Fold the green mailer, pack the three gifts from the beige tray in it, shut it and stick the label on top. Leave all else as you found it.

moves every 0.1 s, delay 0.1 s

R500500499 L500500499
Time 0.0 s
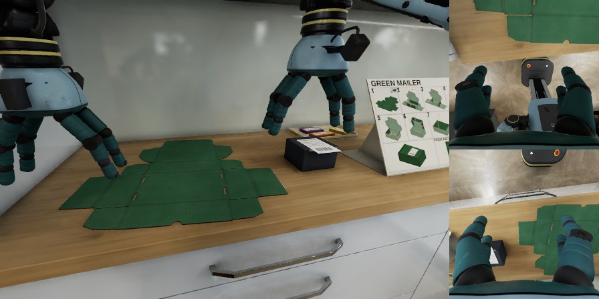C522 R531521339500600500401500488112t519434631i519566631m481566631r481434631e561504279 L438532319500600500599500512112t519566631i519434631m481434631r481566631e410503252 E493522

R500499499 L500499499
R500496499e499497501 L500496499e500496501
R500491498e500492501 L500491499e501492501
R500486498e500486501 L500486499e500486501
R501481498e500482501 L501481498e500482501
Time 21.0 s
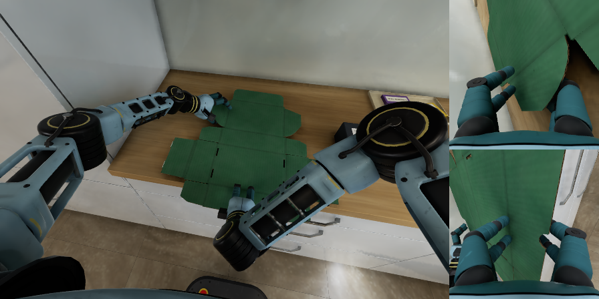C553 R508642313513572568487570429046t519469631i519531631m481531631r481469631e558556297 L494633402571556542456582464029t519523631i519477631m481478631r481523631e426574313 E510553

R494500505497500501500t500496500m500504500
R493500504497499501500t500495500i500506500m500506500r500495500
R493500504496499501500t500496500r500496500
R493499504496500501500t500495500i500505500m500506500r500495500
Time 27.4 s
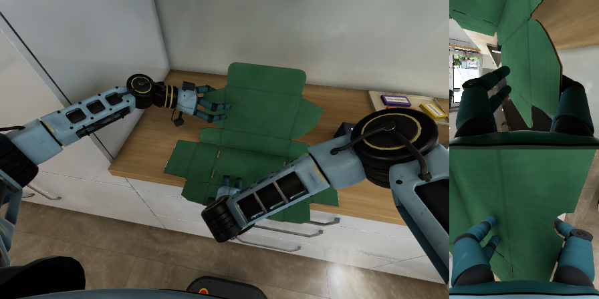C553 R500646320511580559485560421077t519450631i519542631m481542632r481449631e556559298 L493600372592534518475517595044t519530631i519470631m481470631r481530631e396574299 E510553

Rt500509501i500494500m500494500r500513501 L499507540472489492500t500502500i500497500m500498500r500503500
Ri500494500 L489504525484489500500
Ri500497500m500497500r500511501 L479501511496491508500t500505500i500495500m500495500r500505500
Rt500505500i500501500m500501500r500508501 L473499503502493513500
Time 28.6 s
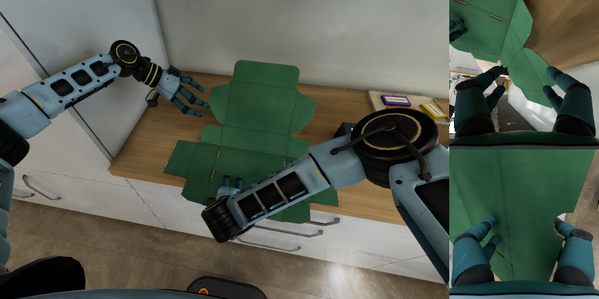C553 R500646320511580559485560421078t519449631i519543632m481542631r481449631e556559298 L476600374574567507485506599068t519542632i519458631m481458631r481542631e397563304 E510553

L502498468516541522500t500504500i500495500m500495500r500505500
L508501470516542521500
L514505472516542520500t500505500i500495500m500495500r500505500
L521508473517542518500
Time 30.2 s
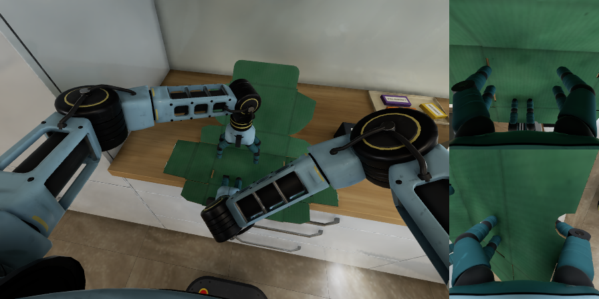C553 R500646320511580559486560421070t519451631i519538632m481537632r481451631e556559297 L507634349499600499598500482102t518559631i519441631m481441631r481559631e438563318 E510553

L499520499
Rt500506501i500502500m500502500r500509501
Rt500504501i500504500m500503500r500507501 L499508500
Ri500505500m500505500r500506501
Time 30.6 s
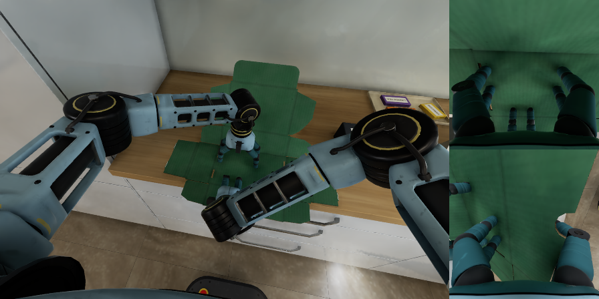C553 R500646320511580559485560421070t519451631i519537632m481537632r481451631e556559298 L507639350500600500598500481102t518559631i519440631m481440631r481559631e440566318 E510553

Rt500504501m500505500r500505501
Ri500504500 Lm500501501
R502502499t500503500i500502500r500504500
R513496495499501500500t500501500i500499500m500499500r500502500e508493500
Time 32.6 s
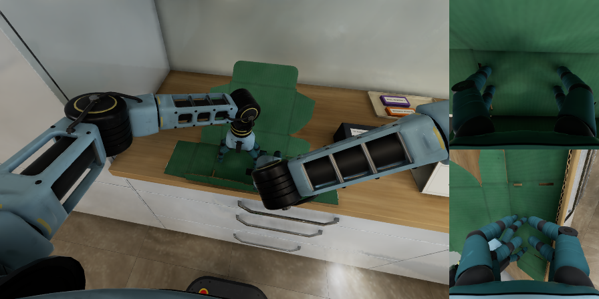C553 R524620328513579560483562423035t519470631i519521630m481522630r481481629e582537291 L507639350500600500598500482102t519559632i519441631m481441631r481560632e440566318 E510553

R507515531i500514500m500514500e499508502 Lt500495501i500510502m500510502r500491502
R502505508e499504501 Lt500490502i500518503m500518503r500483503
R496492482e501494498 Lt500486502i500524503m500523503r500477503
R491489461e498493499 Li500522503r500479503
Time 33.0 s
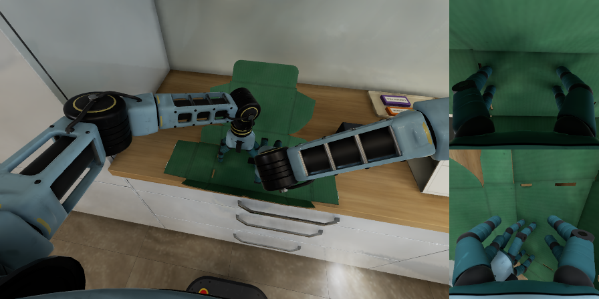C553 R526622335513579560483562423071t519457631i519544631m481544631r481457631e582538291 L507638350500600500598500482098t519557632i519443632m481443632r481558632e440566317 E510553

R490498453m500499500e492499503 Lt500492501i500514502m500515502r500485502
R490511453 Lt500498500i500505501m500506501r500492501
R491520457 Lt500502499i500501500m500501500r500497500
R493518471 Lt500504500i500498500m500499500r500499500
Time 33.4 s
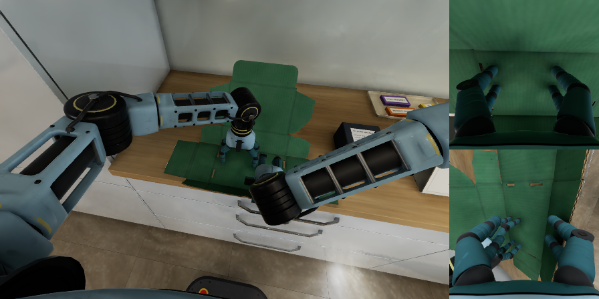C552 R522622320513578561483562423071t519456631i519544631m481544631r481457631e580537292 L507638350500600500598500481084t519550633i519450633m481450633r481552633e440566318 E510553

Lt500505500i500496500m500497500r500501500
Li500495500m500496500r500502500
R500501499m500501500 Lt500504499i500495499m500495499r500503499
Li500494499r500504499
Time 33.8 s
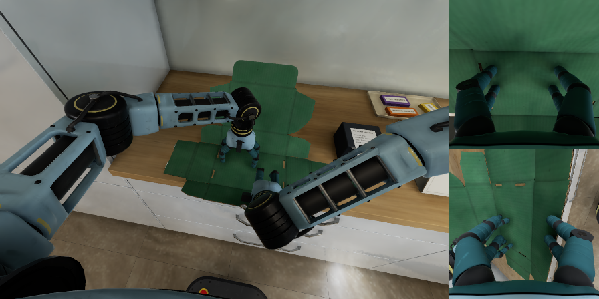C553 R521626314513578561483562423070t519456631i519543631m481543631r481457631e577541294 L507638350500600500598500481089t519555633i519449633m481448633r481552633e440566318 E510553

Lm500495499r500505499
Lt500502499i500494499
R499501500i500502500
R499502501m500502500 Lr500505500
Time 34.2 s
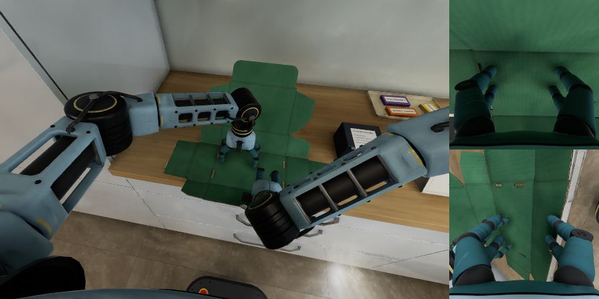C553 R521626314513579561483562423070t519456631i519543631m481543631r481457631e577541294 L507638350500600501598500481092t519557632i519449632m481444632r481552632e440566318 E510553

hold
Lt500501500i500490499m500497499r500508499
Ri500502500 Li500489498m500496499r500510498
Lt500501500i500487498m500496499r500511498
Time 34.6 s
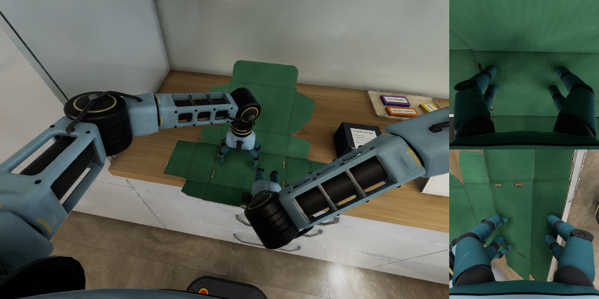C553 R521626314513579560483562423070t519456631i519543631m481543631r481457631e577541294 L507638350500600501598500481094t519558631i519448632m481443632r481554632e440566318 E510553

Li500487497m500498499r500509498
Ri500503499 Li500487497
R499497500 Li500492498r500505499
R501490498500499500500
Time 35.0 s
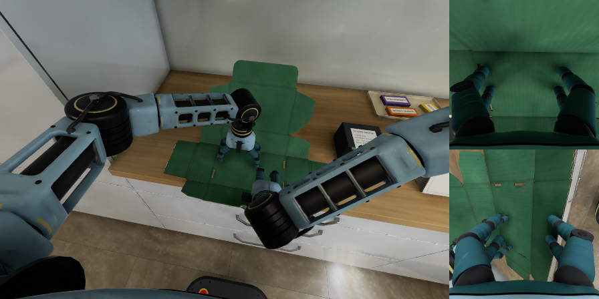C553 R521626314513579560483562423071t519456631i519544631m481544631r481457631e577541294 L507639350500600500598500481108t519560631i519436630m481441630r481562630e440566318 E510553

R501484497i500502500 Li500500501m500500501r500502500
R501482496i500501500m500499500 Li500505501r500501500
R500485497i500499500e503488496 Li500507501r500499500
R499491498 Lt500498501i500507501r500498500
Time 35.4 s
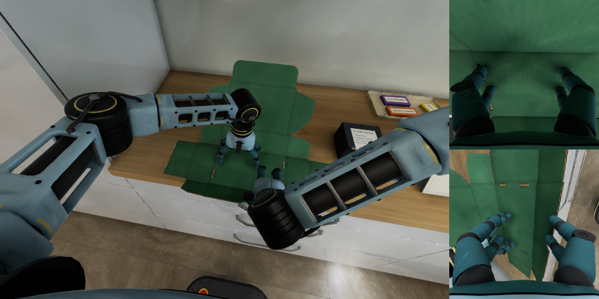C553 R521621313512579561484562423073t519456631i519545631m481544631r481457631e578539293 L507639350500600500598500481108t518560631i519436630m481441631r481563630e440566318 E510553

R499496499 Li500505501r500497501
Li500504501r500497501
Li500504501r500496501
Ri500499501 Lt500497501m500500501
R500501499 Lr500496501
R498506493 Li500503501m500500501r500496501
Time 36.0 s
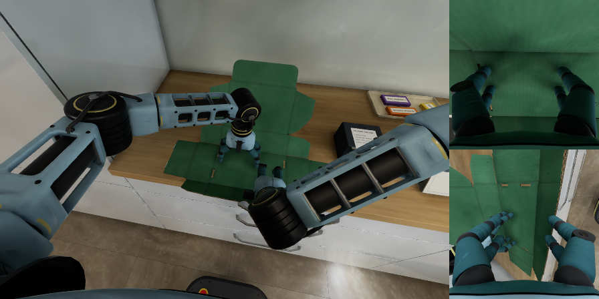C553 R521619313512579561484562423072t519456631i519544631m481544631r481457631e578536292 L507638350500600500598500481103t518560631i519441631m481441631r481562630e440566318 E510553

R497512486 Lr500496501
R497519488 L497508499
R498523495 Li500502501r500496501
R500523506 Lr500496501
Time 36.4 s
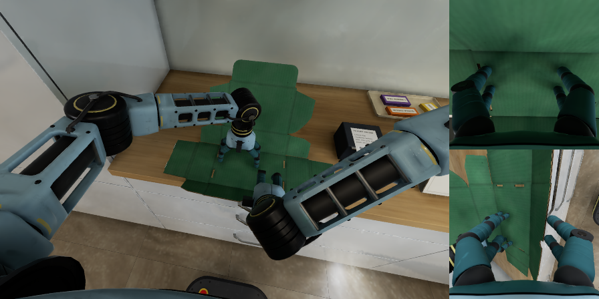C553 R521622309512579561484562423071t519456631i519544631m481544631r481457631e576539293 L507638350500600500598500481102t518559631i519441631m481440631r481560631e440566318 E510553

R503518515
R503504519 Li500502501r500496501
R503491520e508489495 Lm500501500
R503483520e510482493 Le500500499
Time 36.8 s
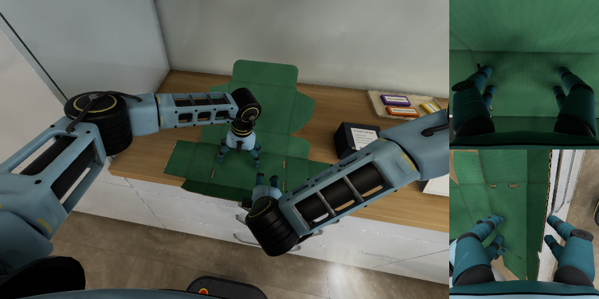C553 R521629313512579560484562423071t519456631i519544631m481544631r481457631e576543294 L507638350500600500598500481102t518559631i519441631m481440631r481560631e440566318 E510553

R504481521 Lt501497501r500496502
R504483523
R504486525 Lr500495502
R505491527 Li500501501
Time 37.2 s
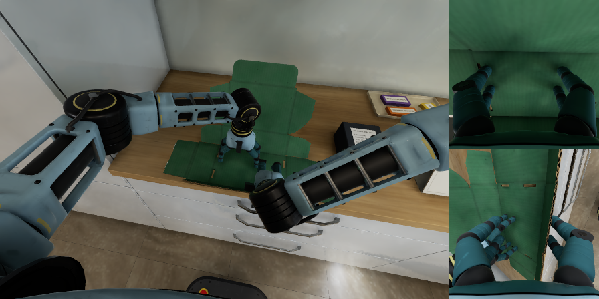C553 R523623320512579560484562423072t519456631i519545631m481545631r481457631e579537292 L507638350500600501598500481102t519559631i519441631m481440631r481560631e440565318 E510553

R505495528i500498499
R505501529i500496499
R505505529m500495500e501502500 Lt500498500
R505511528i500493500e498505502 Li500501500r500495501
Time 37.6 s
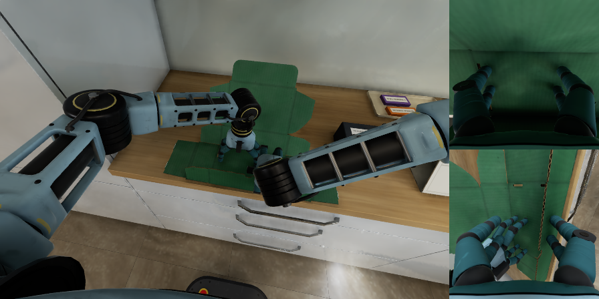C553 R525621329512579560484561423075t519456631i519548631m481548631r481457631e582536291 L507638350500600501598500481101t519559631i519441632m481440631r481560631e440565318 E510553

R504514525m500492501 Lm500502501
R503512517i500493501
Ri500493501m500491501 Lr500494501
hold
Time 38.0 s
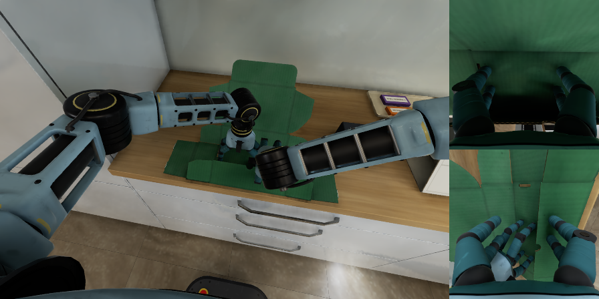C552 R526624337512580559484561422073t519456631i519545630m481547630r481457631e581538292 L507638351500600501598500481101t519558631i519441631m481440631r481560631e440565318 E510553

Rm500490501
Ri500493501 Lt499499500
Rm500490501
R500500501503500499500i500493502m500489501
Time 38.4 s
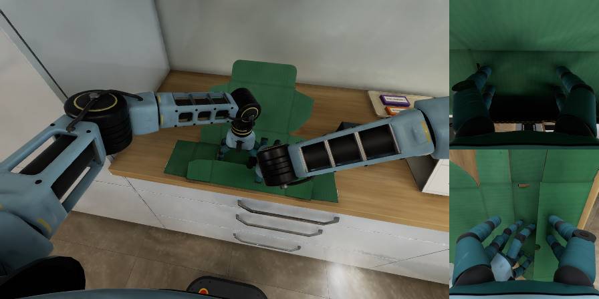C552 R526624337511580558484559421072t519456631i519545630m481546631r481457631e582538292 L507638351500600501598500481101t519558631i519441631m481440631r481559631e441565319 E510553

R498493492503499499500 Lt499500501
R496488481m500489501 Lr500495502
R494489470 Lm500503500
R493495465m500496500e496495501 Lr500495502
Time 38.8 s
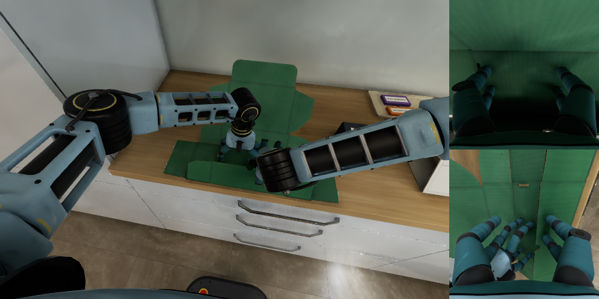C553 R525621333511579560485561422067t519456631i519540632m481538632r481457631e582536290 L507638350500600500598500481101t518559631i519441631m481440631r481559631e440565318 E510553

R493503464i500499500m500499500e492500504 Li500501500
R493512465i500503499m500501500e488507507
R493519467i500505499m500503500e487513509 Lm500502501
R494519474m500506500
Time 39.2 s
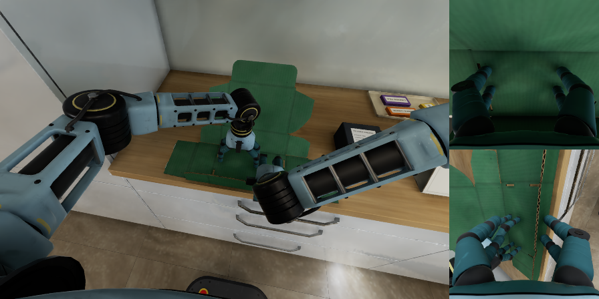C553 R523623321511579561485562423067t519456631i519539632m481536632r481457631e581536291 L507638350500600501598500481101t518559631i519441631m481441631r481559631e440565318 E510553

R497512485m500507499
Lt500500499
hold
Li500500501
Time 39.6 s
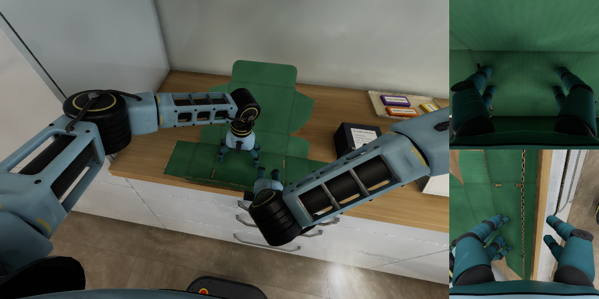C553 R522627315512579561485562423070t519456631i519543631m481543631r481457631e577540293 L507639350500600500598500481101t518559631i519441631m481441631r481559631e440565318 E510553

Lr500495501
R499497500 L499507499
R499478500 L500500499t501500501m500502501
R501458501499500500500t500501500i500499500m500497500r500502500 L501493498t501503500i500498500m500500501r500498501
R509446508496499503500i500499500m500499500r500501500 L500492488t501504500i500497500m500499501r500499501
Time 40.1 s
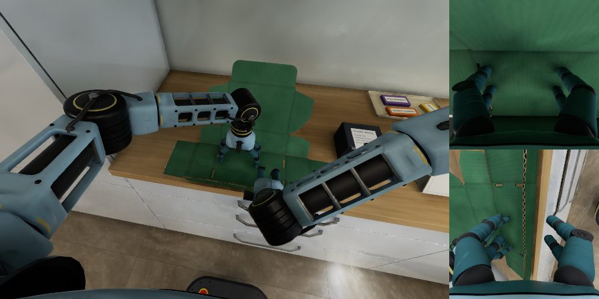C553 R522625315511579560485562423070t519456631i519543631m481544631r481457631e578539293 L507638350500600500598500481102t518559631i519441631m481441631r481559631e440565318 E510553

R518447515491498506500t500500499m500499500e548468463 L497493475t500506500i500495500m500496501r500504501
R529459526485496510500t500505500i500491500m500491500r500509500e558481454 L495497466t500503501m500495500r500507500
R536474534481495514500t500503500i500498500m500498500r500502500e557497453 L493499463t499503500i500496500m500495499r500508499
R542488537479495517500t500508500i500489499m500488499r500512499 L493501464
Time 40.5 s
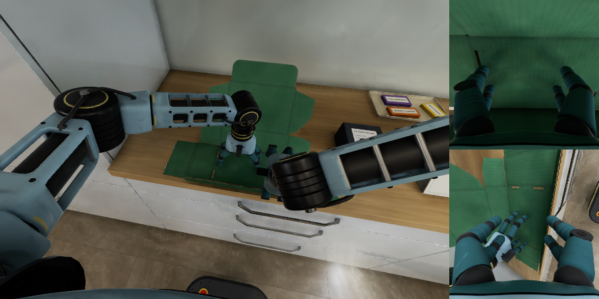C553 R527608319506585552484553417067t519458631i519541631m481541631r481459631e592529281 L507636343500600501598500481112t519565631i519436631m481438632r481561632e437564317 E510553

R546498534479495519500t500501500i500501500m500501500r500499500 L493502465
R549508525480495520500i500502500 L493503466
R552516514481495521500t500498500i500504500r500496500 L492502466m500499500
R554524502482496522500r500498500 L493501466
